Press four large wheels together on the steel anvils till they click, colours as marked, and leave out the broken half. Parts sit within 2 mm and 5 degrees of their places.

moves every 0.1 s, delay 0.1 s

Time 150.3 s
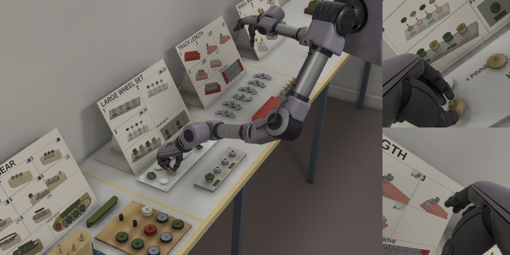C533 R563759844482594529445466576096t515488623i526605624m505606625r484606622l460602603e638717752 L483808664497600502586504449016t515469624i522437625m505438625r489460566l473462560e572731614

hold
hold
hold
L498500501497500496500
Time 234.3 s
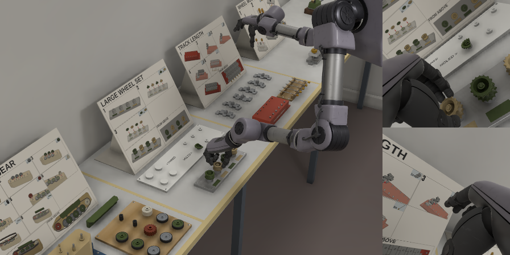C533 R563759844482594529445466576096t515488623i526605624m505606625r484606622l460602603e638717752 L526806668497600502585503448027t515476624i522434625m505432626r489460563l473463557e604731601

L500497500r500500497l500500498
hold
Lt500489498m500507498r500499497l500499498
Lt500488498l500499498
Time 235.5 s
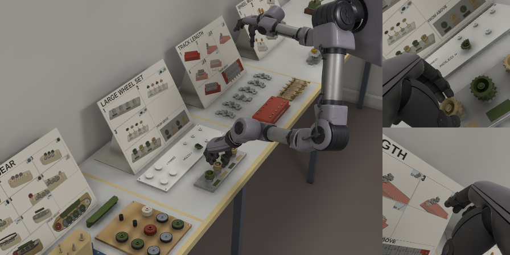C533 R563759844482594529445466576096t515488623i526605624m505606625r484606622l460602603e638717752 L526805668497600502585503447027t515476624i522434626m505432626r488457556l472460551e603731600

L500501500
Lt502485496
hold
hold
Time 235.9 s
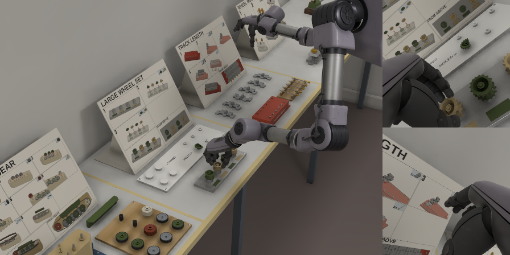C533 R563759844482594529445466576096t515488623i526605624m505606625r484606622l460602603e638717752 L526806668497600502585503447027t515475624i522434625m505432626r488457556l472460551e603731600

Lt500493499i500503499m500504499
Lt499500500i500501500m500501500
Lt499501500i500499500m500499500
L500500500
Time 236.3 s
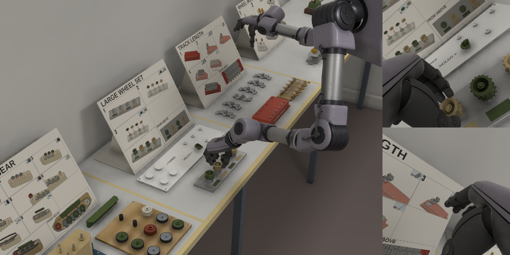C533 R563759844482594529445466576096t515488623i526605624m505606625r484606622l460602603e638717752 L526806668497600502585503447029t515477625i522433625m505432626r488457556l472460551e603731600

Lt500501500i500499500m500499500
Li500499500m500499500
Lt500505500i500495500m500495500
Lt500505500i501493500m500494500r500502505l500501504
Lt500503500r500503506l501503505
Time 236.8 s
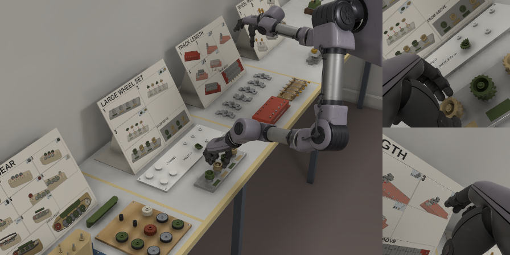C533 R563759844482594529445466576096t515488623i526605624m505606625r484606622l460602603e638717752 L526806668497600502585503447036t515480624i523429625m505428626r488457556l472460551e603731600

Lr500502507l501502506
Lr500501505l500501505
Lr500500504
L500497500l500500502
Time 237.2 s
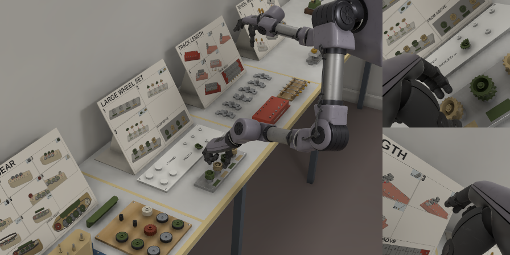C533 R563759844482594529445466576096t515488623i526605624m505606625r484606622l460602603e638717752 L526806668497600502585503447042t515482624i523425625m505424626r489460564l473463558e603731600

L500493500
L496489494
L491488484
L486491476500499500500
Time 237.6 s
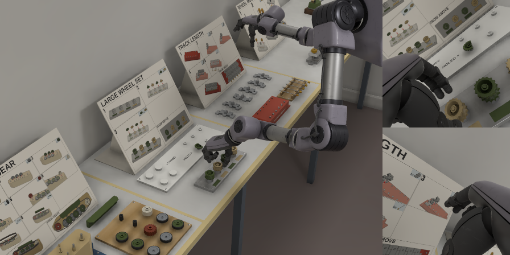C533 R563759845482594529445466576096t515488623i526605624m505606625r484606622l460602603e638717752 L525803666497600502584504447042t515482624i523425625m505424626r489460566l473463559e602730598

L485498473
L487505477500499500500
L491510484
L495511491
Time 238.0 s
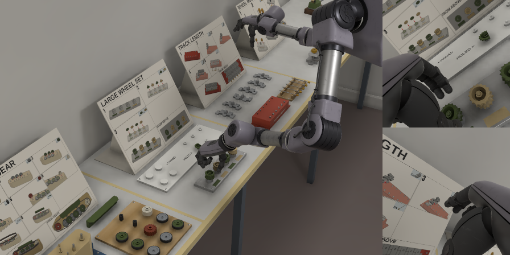C533 R563759844482594529445466576096t515488623i526605624m505606625r484606622l460602603e638717752 L519802656497600502585503448042t515482624i523425625m505424626r489460566l473463559e594722589

L498510497
L500506500
L500503500500499500500
hold
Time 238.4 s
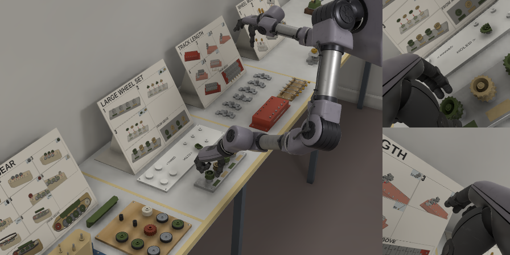C533 R563759844482594529445466576096t515488623i526605624m505606625r484606622l460602603e638717752 L519806655497600502585503448042t515482624i523425625m505424626r489460566l473463559e594723591

hold
hold
Lt500496500i500504500m500505499
Lt500493500i499507500m500508499
Lt500490500i499510500m500510500
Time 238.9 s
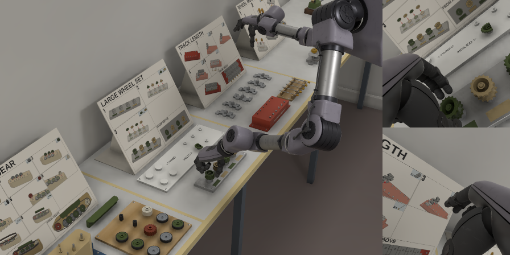C533 R563759844482594529445466576096t515488623i526605624m505606625r484606622l460602603e638717752 L519806655497600502586503448038t515480625i523427625m505427625r489460566l473463559e594723591

Lt500490500i499505500m500505500
Lt500499500i500501500m500501500
Lt501494498i500503499m500503498
Lt501489496i500506498m500506497r500500497l500500498
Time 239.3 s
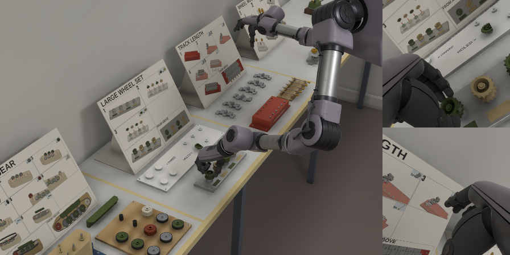C533 R563759844482594529445466576096t515488623i526605624m505606625r484606622l460602603e638717752 L519806655497600502586503448030t515476625i522432626m505431626r489460566l473463559e594723591

Lt501485496i499507498m500508497
L500499500m500507498r500500497l500500497
L500498500r500500497
L500498500l500500498
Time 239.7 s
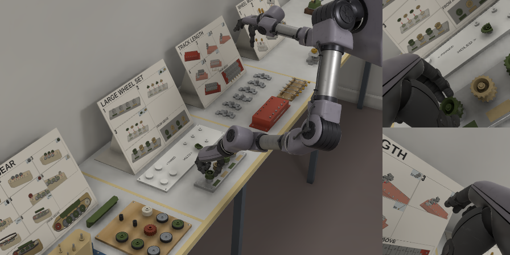C533 R563759844482594529445466576096t515488623i526605624m505606625r484606622l460602603e638717752 L519806655497600502586503448027t515475624i522433625m505432625r489460563l473463557e594723591

L500498500r500500497l500500498
L500498500
Lr500499497l500499498
hold
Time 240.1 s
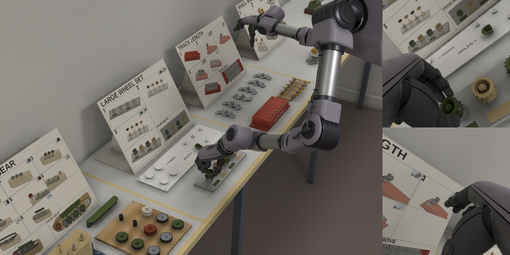C533 R563759844482594529445466576096t515488623i526605624m505606625r484606622l460602603e638717752 L518805655497600502586503448027t515475624i522433625m505432625r489460559l473463554e594722590

hold
L500502500r500499498l500499498
L500503500500501500500
L500503500
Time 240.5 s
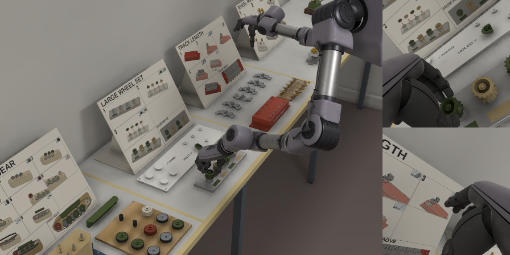C533 R563759844482594529445466576096t515488623i526605624m505606625r484606622l460602603e638717752 L519805655497600502586503448027t515475624i522433625m505432625r488458556l473461552e594723590

L500502500
Lt502486497r500499500l500499499
hold
hold
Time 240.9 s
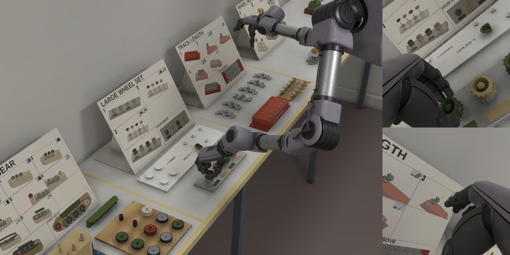C533 R563759844482594529445466576096t515488623i526605624m505606625r484606622l460602603e638717752 L519806655497600502585503448027t515475624i522433625m505432625r488457556l472460551e594723591

Lt500493499i500503499m500504499
Lt499500500i500501500m500501500r500501500l500501501
Lt500501500i500499500m500499500
hold
